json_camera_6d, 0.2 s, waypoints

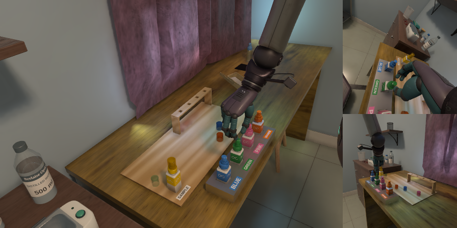R 202 56 785, 9 84 54, -84 35 -40, 23, tips 15 28 124, 24 65 125, 7 66 125, -10 40 66, -22 39 60. Base. Camera 635, -9 -84 -54
{"arm": {"position": [0.202, 0.056, 0.785], "rotation": [0.529, 0.415, -0.740, -0.844, 0.352, -0.405], "gripper": 0.023, "thumb": [0.015, 0.028, 0.124], "index": [0.024, 0.065, 0.125], "middle": [0.007, 0.066, 0.125], "ring": [-0.010, 0.040, 0.066], "little": [-0.022, 0.039, 0.060]}, "base": [0.000, 0.000, 0.000]}

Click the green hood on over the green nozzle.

{"arm": {"position": [0.201, 0.058, 0.784], "rotation": [0.529, 0.414, -0.741, -0.843, 0.353, -0.405], "gripper": 0.023, "thumb": [0.015, 0.027, 0.124], "index": [0.024, 0.066, 0.125], "middle": [0.006, 0.066, 0.125], "ring": [-0.010, 0.041, 0.065], "little": [-0.021, 0.039, 0.060]}, "base": [0.000, 0.000, 0.000]}
